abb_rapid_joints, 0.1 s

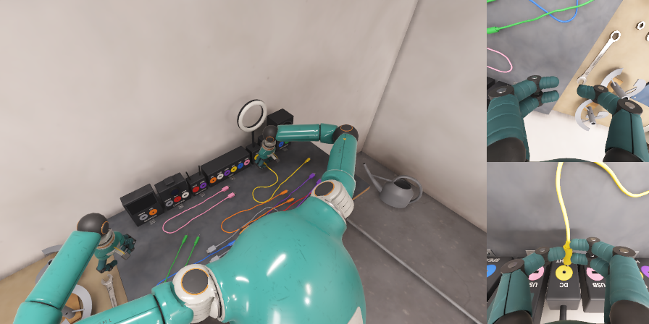R joints 78 80 -61 106 81 -75 -48, 519 -323 52, 18 0 -98, -6 100 -1, 5, tips 0 -12 129, 12 10 130, -12 10 131. L joints 107 114 -81 128 100 -82 -27, 374 397 176, 11 6 -99, -42 91 1, 24, tips 0 21 130, 12 -20 131, -12 -20 131. Torso joints 427. Base. Camera -185 217 994, 60 -35 -72, -56 -83 -6
T_ROB_R: MoveAbsJ [77.5,80.5,-60.8,106.3,80.6,-74.7,-47.7], vmax, fine, tool0;
T_ROB_R: g_MoveTo 4.7;
T_ROB_R: Set_thumb [0.0,-11.7,129.2];
T_ROB_R: Set_index [11.5,10.1,130.4];
T_ROB_R: Set_middle [-11.5,10.2,130.7];
T_ROB_L: MoveAbsJ [106.9,113.7,-81.5,128.5,100.1,-81.5,-26.7], vmax, fine, tool0;
T_ROB_L: g_MoveTo 24.0;
T_ROB_L: Set_thumb [0.0,21.2,129.8];
T_ROB_L: Set_index [11.5,-19.8,130.7];
T_ROB_L: Set_middle [-11.5,-19.8,130.7];
Set_torso [427.1];
Set_base [0.0,0.0,0.0];

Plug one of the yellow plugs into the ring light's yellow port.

T_ROB_R: MoveAbsJ [77.8,79.6,-60.9,104.1,80.8,-74.7,-49.6], vmax, fine, tool0;
T_ROB_R: g_MoveTo 0.0;
T_ROB_R: Set_thumb [0.0,1.5,119.9];
T_ROB_R: Set_index [11.5,-1.0,124.1];
T_ROB_R: Set_middle [-11.5,-2.8,123.4];
T_ROB_L: MoveAbsJ [106.9,113.6,-81.5,128.4,100.1,-81.5,-26.7], vmax, fine, tool0;
T_ROB_L: g_MoveTo 24.6;
T_ROB_L: Set_thumb [0.0,21.2,129.9];
T_ROB_L: Set_index [11.5,-20.1,130.8];
T_ROB_L: Set_middle [-11.5,-20.1,130.8];
Set_base [-0.2,-0.1,0.0];
